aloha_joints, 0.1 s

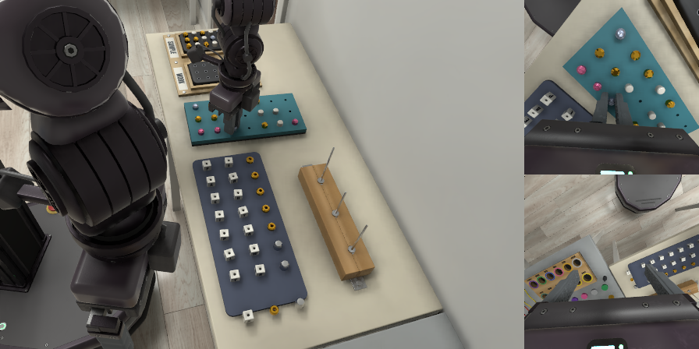R joints -20 126 25 119 -73 29 138, 405 -326 257, 0 0 -100, 0 100 0, 110. L joints 91 30 -114 96 -66 -2 130, 460 123 28, 0 0 -100, 44 90 0, 11. Torso joints 731. Base. Camera 496 -490 693, 4 60 -80, 99 8 12
[1.585, 0.515, -1.991, 1.683, -1.159, -0.033, 2.276, 0.10, -0.344, 2.193, 0.433, 2.085, -1.270, 0.506, 2.407, 1.00, 0.731, 0.000, 0.000, 0.000]

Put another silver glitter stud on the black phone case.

[1.598, 0.524, -1.981, 1.700, -1.175, -0.026, 2.283, 0.00, -0.341, 2.192, 0.432, 2.087, -1.271, 0.506, 2.407, 1.00, 0.731, 0.000, 0.000, 0.000]
